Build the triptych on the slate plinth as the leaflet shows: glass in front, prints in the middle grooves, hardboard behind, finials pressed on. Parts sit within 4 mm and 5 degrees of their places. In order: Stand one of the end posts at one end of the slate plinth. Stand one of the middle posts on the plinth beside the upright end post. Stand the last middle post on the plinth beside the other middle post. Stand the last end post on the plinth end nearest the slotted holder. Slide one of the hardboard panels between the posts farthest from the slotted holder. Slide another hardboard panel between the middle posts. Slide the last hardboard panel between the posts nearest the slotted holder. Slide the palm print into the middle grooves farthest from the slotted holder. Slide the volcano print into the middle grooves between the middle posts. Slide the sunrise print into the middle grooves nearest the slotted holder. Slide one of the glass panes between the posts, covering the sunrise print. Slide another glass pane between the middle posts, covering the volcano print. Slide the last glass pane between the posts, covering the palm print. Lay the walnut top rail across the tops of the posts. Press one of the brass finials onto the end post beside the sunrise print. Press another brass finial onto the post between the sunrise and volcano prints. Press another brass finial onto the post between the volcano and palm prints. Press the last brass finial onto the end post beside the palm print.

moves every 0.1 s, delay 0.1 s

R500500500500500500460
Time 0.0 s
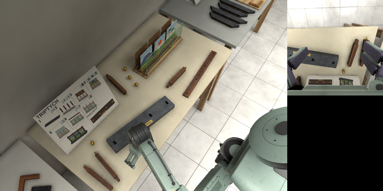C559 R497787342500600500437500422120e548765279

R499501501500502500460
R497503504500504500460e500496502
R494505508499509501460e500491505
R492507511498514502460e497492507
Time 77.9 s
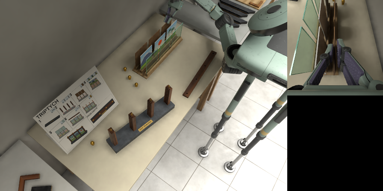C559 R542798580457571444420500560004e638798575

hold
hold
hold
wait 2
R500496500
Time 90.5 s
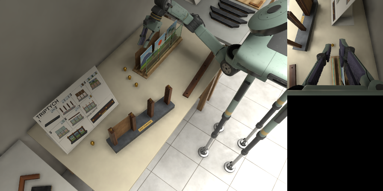C559 R502763497459579455425499567020e580780553

R517519551501498498500e534505523
R517521550502498498500e534506521
R516521548502498498500e530507517
R516523548502498498500e533505516
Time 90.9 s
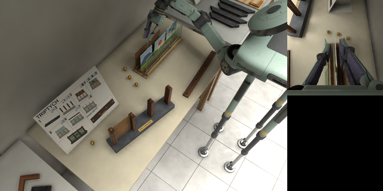C559 R509771518462581456423499564020e594783563

R516525549501498498500
R517525548501498498500e528510512
R516526546501498498500e527507510
R515526543502498499500e527505509
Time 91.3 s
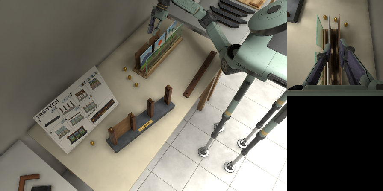C559 R516782538465582456422500562020e607787569

R512521535502499499500e519506506
R509515526501499499500e509508503
R505509514501499499500
hold
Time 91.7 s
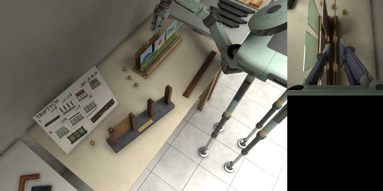C559 R521790551467583456420500560020e615790572

hold
hold
hold
hold
R499504500
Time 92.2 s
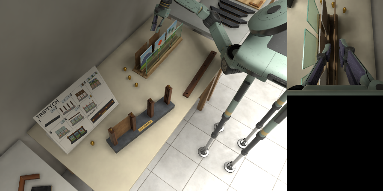C559 R521790551467584457420500560020e615790572

R499510500
R499516500
R499518500
R500514500
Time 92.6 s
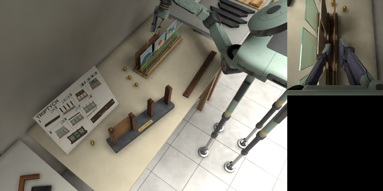C559 R520794551467584457420500560020e615792572

R500510501
hold
R500501500
hold
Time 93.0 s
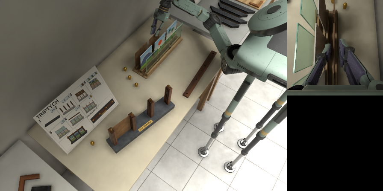C559 R520798551467584457420500560020e616795573

R500500500500500500480
R500500500
hold
hold
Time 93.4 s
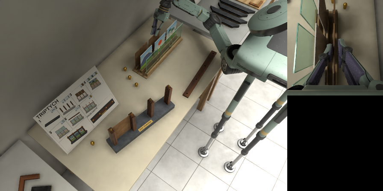C559 R520798551467584457420500560009e616795573

hold
hold
hold
hold
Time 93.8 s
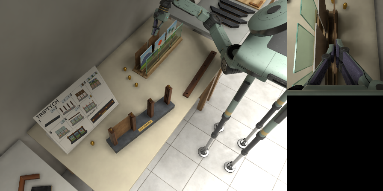C559 R520798551467584457420500560002e616795573

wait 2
R500496500
R500490500
R500479500
R500469500
R500458500e497462495
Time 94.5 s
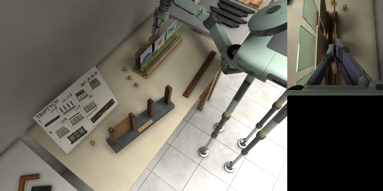C559 R520794551467584457420500560002e615793572

R500450499e498453492
R501444500e499447488
R500445500e493452484
R499443500
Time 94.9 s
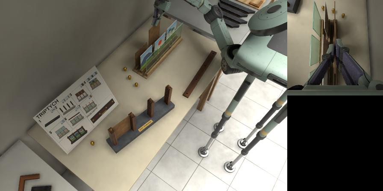C559 R520775551467584457420500560002e614775569

R498446496
R493455488500501501500
R487464478500502501500
R479476466500502500500e478486483
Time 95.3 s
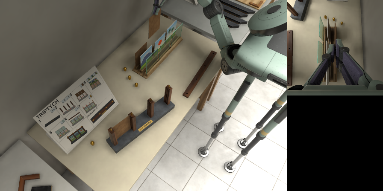C559 R519753550467584456420500561002e607759561

R475486457500502500500e477492485
R473490451500503501500
R475491450499503501500
R478490449499503501500
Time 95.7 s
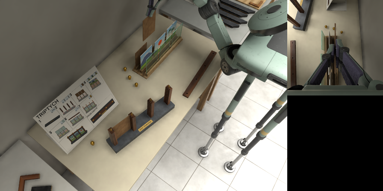C559 R510745533465584458422500563002e598754554

R479491448
R482491447500502501500
R486492447499503501500e482496484
R489493446499503501500e481500485
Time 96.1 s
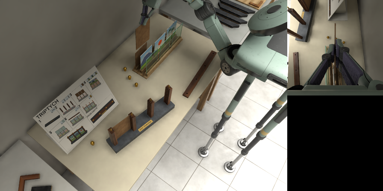C559 R501741512464583458424500565002e591750546

R491494445499502501500e479501483
R495495443500502501500e478503482
R498496444500503501500e480503482
R501497443499503501500e482501482
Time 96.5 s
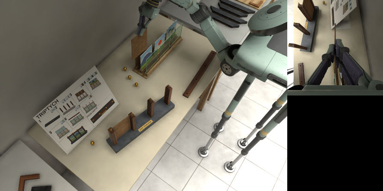C559 R497739489461583459427499568002e582750539

R502499443499502501500e481502480
R504500444499502501500e481502478
R504501444499502501500e478504475
R505501444499503501500e481501474
